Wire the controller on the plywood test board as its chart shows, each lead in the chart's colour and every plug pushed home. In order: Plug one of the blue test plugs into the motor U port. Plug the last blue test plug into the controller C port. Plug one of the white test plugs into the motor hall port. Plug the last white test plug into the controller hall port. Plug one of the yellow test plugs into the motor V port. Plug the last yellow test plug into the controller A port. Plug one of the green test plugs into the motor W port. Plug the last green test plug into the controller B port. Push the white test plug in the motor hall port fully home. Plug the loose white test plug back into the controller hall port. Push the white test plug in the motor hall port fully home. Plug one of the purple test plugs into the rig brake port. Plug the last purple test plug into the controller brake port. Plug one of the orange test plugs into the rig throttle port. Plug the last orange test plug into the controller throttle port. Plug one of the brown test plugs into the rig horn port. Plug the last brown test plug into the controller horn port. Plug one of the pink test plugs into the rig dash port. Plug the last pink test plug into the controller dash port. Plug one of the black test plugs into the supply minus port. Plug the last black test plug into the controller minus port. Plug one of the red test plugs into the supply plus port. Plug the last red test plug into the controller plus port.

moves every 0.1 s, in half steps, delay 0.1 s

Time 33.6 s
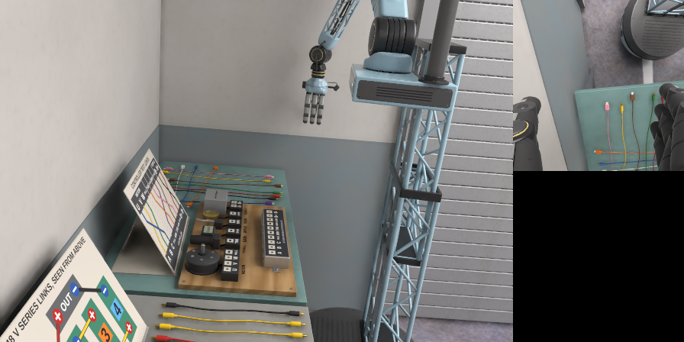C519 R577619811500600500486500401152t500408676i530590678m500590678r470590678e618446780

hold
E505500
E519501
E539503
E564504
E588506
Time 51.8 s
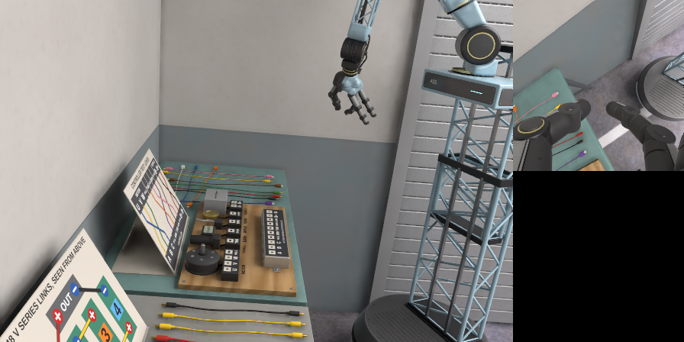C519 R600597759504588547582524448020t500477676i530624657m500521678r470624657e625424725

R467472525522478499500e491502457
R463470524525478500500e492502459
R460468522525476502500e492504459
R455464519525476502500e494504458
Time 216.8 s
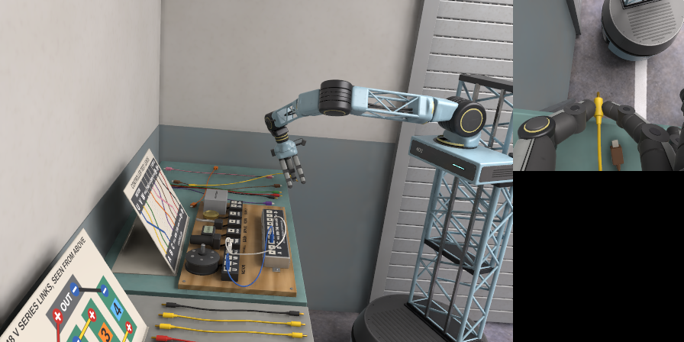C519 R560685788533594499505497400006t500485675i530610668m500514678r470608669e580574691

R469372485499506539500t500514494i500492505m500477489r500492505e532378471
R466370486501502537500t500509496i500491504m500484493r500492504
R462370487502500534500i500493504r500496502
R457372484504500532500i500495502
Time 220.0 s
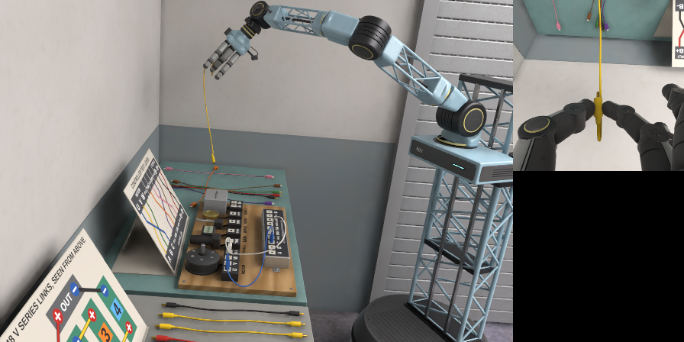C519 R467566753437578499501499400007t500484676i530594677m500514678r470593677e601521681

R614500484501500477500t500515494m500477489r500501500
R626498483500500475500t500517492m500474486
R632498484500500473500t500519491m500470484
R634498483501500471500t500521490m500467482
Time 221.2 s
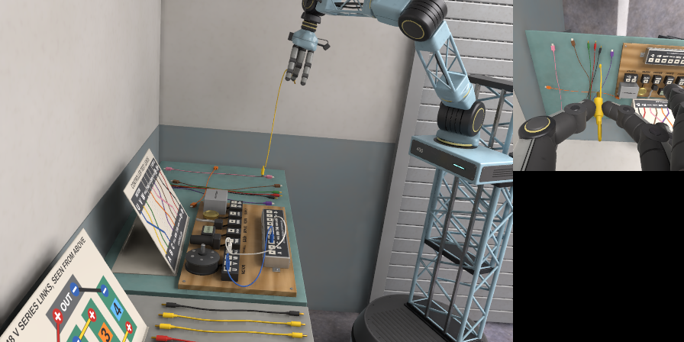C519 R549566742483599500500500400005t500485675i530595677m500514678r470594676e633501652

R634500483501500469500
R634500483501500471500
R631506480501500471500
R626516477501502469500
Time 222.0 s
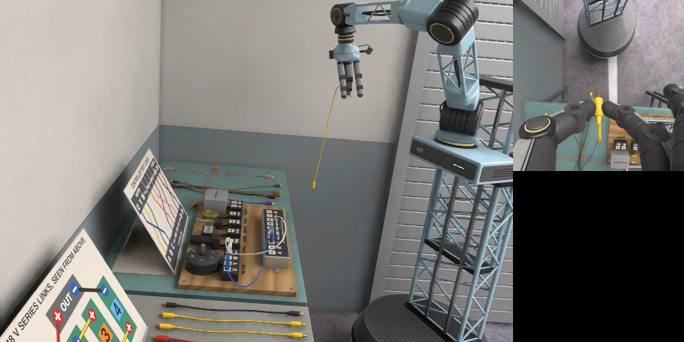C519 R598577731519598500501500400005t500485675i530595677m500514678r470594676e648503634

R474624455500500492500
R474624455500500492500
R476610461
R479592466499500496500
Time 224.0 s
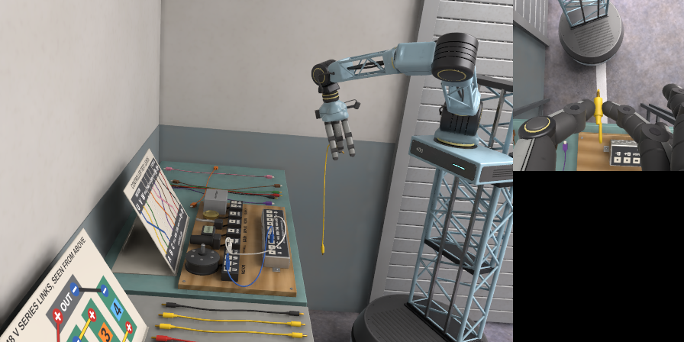C519 R589621691530596500501500400006t500484676i530594677m500514678r470594677e650528612

R497504363t500519491m500471484
R495504365t500520490m500467482
R495504363t500522490m500465481e560518469
R497502363497500503500m500466481e555520472
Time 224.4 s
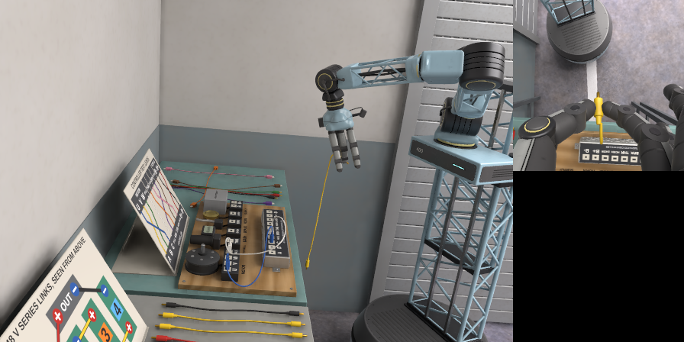C519 R588623662529596501501501400006t500485675i530595676m500514678r470595676e666532603

R497504363
R495504365
R495504365
R495504363
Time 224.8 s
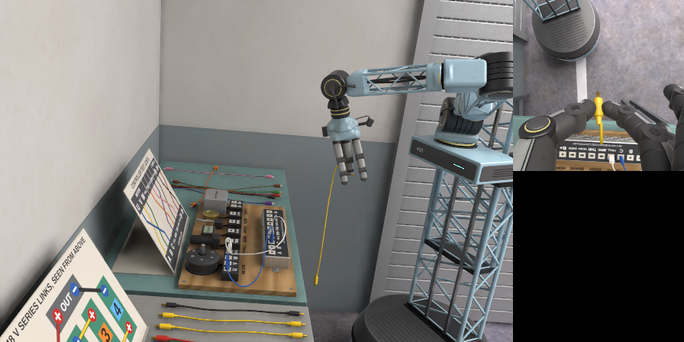C519 R588623632527596501501501400005t500485675i530595676m500514678r470595676e678536598

R495504363497500503500e523524486
R487504365495496505500e515528486
R478508371496490507500
R460514390493476512500
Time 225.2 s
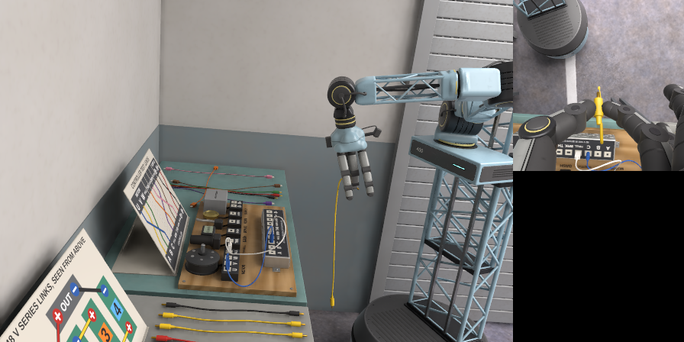C519 R586624603526597501502500400005t500485675i530595676m500514678r470595676e683541594

R444520415490462519500
R436522448489456521500
R433522471487454524500
R430520484487454524500
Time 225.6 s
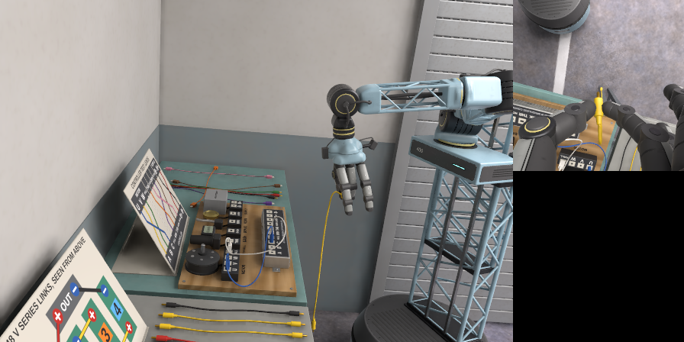C519 R575628584515599502526498404005t500485675i530595676m500514678r470595676e680547593

R425522490487454524500
R413530489484454527500
R399538492480458528500e454518505
R384544498478466526500
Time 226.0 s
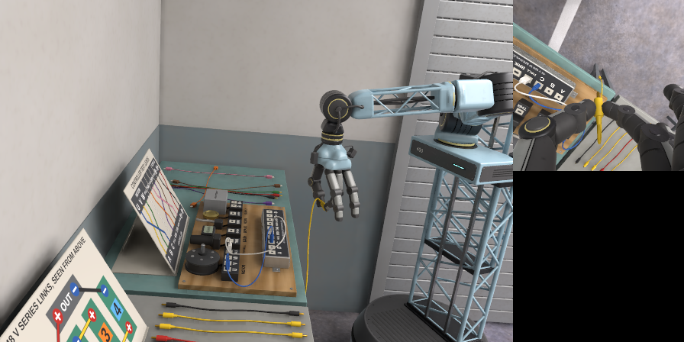C519 R559634580499600495558497419005t500485675i530595676m500514678r470595676e675548594

R374548500473472525500
R369550504471478524500
R370550508468482522500
R370552510468482522500
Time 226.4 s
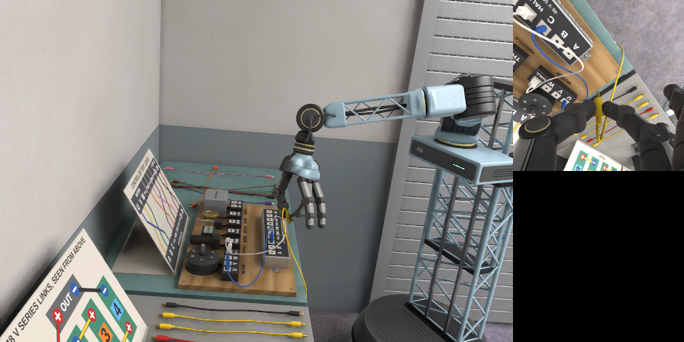C519 R537643579487597479574495433005t500485675i530595676m500514678r470595676e657553598

R370554510468482522500e391540550
R372556509468484522500e388556555
R385562508472486519500
R422570509481490513500
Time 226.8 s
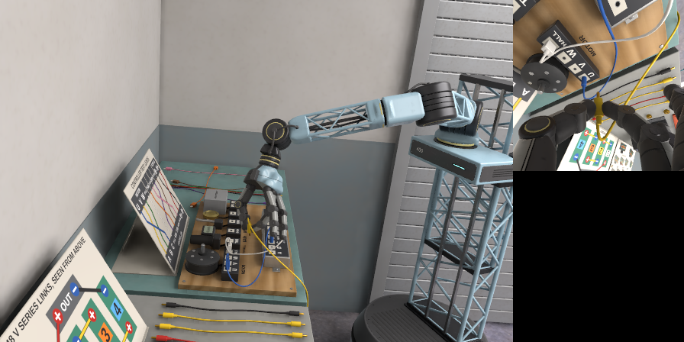C519 R507656579478586455584493446005t500485675i530595676m500514678r470595676e634563608

R459574508488496509500
R484562504
R495544503
R497522503t500521490r500499500
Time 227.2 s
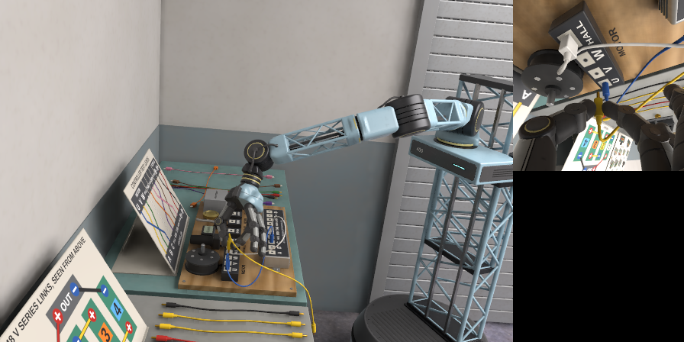C519 R496670579475580446587493450005t500485675i530595676m500514678r470595676e622574615

Rt500515493i500498501m500474487r500498501
Rt500510496i500496502m500482492r500496502
Rt500509497i500498501m500483493r500498501
Rr500500501
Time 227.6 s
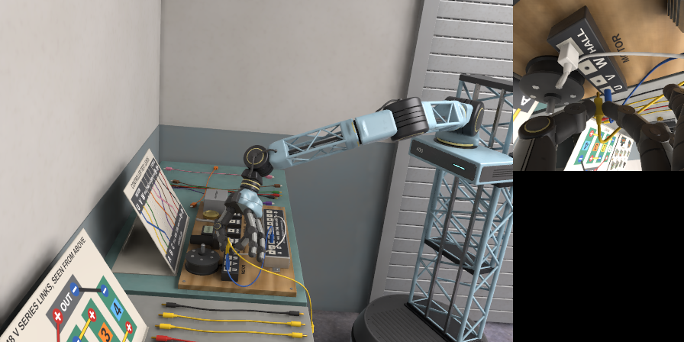C519 R496673580475580446586494450006t500484675i530593677m500514678r470593677e621575615

Ri500502499r500502499
hold
R500502502
R502508501
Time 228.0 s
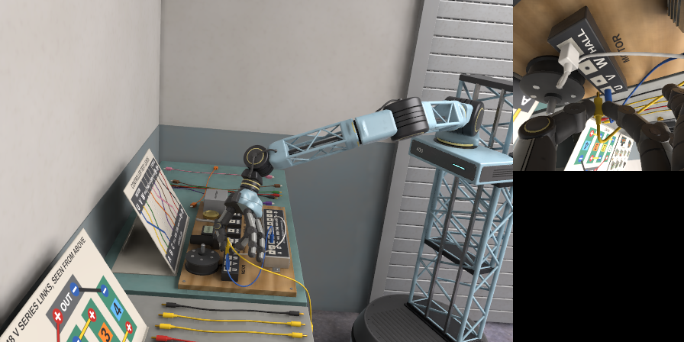C519 R496673580474580446586494450007t500484676i530593677m500514678r470593677e621575615

R504512501502500500500
R504512501
R502512501
R500512502
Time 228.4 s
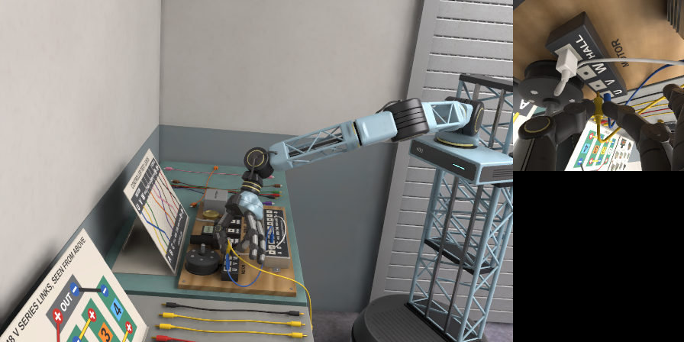C519 R496675580475581446586494450007t500484676i530594676m500514678r470594676e622576615

R500512500
R500510500
R500508500
R500508500
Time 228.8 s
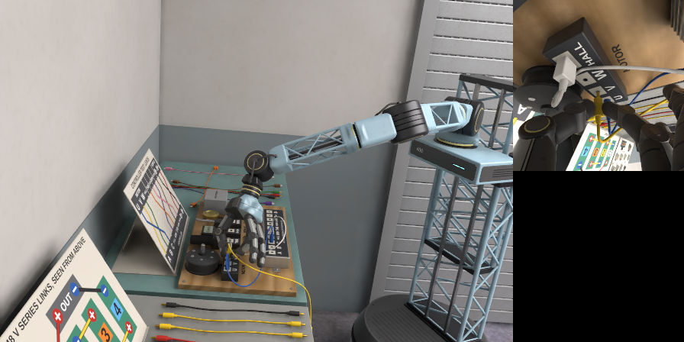C519 R497678580475581446586494450007t500484676i530594676m500514678r470594676e621578615

R500506500
R500506502t500511495m500482492
Rt500514494m500478490r500501500
Rt500516493i500501500m500475488
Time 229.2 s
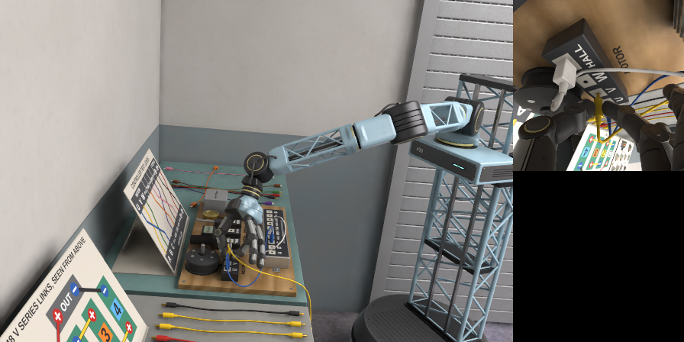C519 R496679580475580446586494450006t500484676i530594676m500514678r470594676e621578615

Rt500518492m500471485
Rt500521490m500468482
Rt500522489m500466481
R500504500
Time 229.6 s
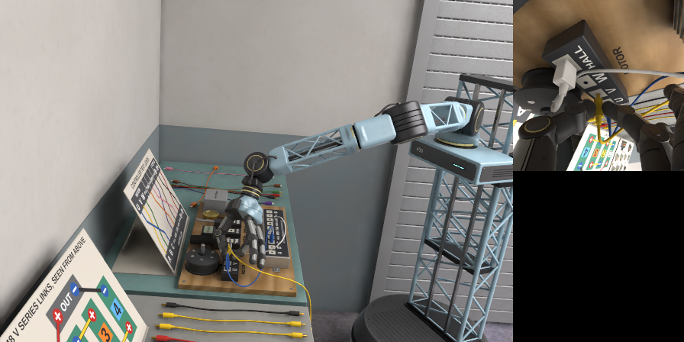C519 R496679580475580446586494450005t500485675i530595676m500514678r470595676e621578615

R500510500
R500518500
R500522502
R500522502
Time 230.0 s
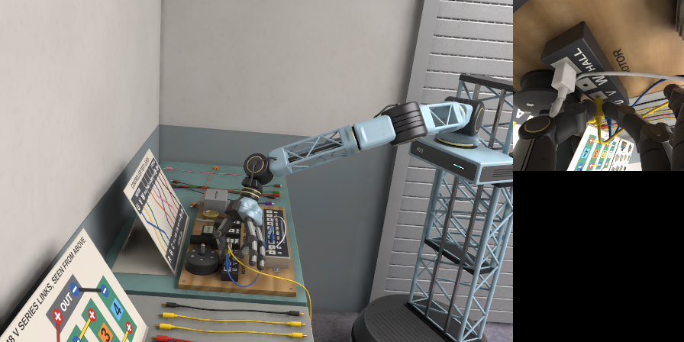C519 R496680580474580446587494450005t500485675i530595676m500514678r470595676e621579615

R500524500
R500526500
R500522500
hold
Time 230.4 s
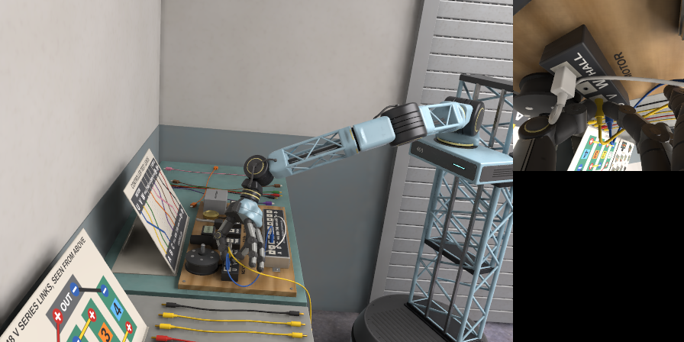C519 R496681580474580446587494450005t500486674i530595676m500514678r470595676e621580616

hold
R502510500
R502500500
R500494500
